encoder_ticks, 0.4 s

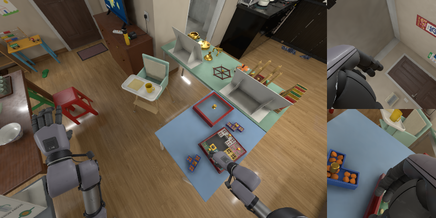R joints -59 35 129 9 -29 14, 193 -337 83, 1 -1 -100, 96 28 0, 29, tips 15 25 124, 22 69 125, 5 68 125, -11 40 66, -27 38 59. L joints -8 11 137 -27 -37 19, 483 344 449, 82 33 -46, -51 6 -86, 96, tips 15 12 123, 26 -105 124, 5 -106 125, -16 -106 122, -40 -102 103. Torso joints 548. Base. Camera 223 -15 863, 47 -11 -88, -23 -97 0
1377,2448,3512,2151,1713,2206,29,15,25,124,22,69,125,5,68,125,-11,40,66,-27,38,59,1960,2177,3607,1737,1632,2264,96,15,12,123,26,-105,124,5,-106,125,-16,-106,122,-40,-102,103,548,0,0,2048

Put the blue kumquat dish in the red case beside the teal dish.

1436,2532,3550,2517,1619,1741,29,15,25,124,22,69,125,5,69,125,-11,40,66,-27,38,59,1960,2177,3607,1738,1632,2264,96,15,12,123,26,-105,124,5,-106,125,-16,-106,122,-40,-102,103,548,0,0,2048
